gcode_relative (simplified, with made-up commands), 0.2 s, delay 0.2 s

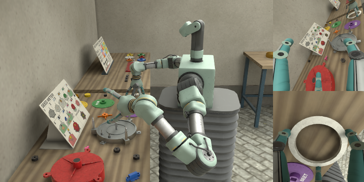R 457 -470 25, 0 0 -100, -100 -9 0, 142, tips 0 -85 144, 72 42 145, -74 42 144. L 364 339 333, 71 -64 -29, -69 -72 -11, 142, tips 0 82 147, 71 -41 147, -71 -41 147. Base. Camera 6 1424 844, 22 -90 -37, -97 -22 -3

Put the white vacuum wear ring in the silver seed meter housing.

T1 G91 G1 X1.1 Y36.7 Z28.1 A-0.2 B0.0 C0.3 S138.3
T2 G91 G1 X-0.3 Y0.1 Z0.1
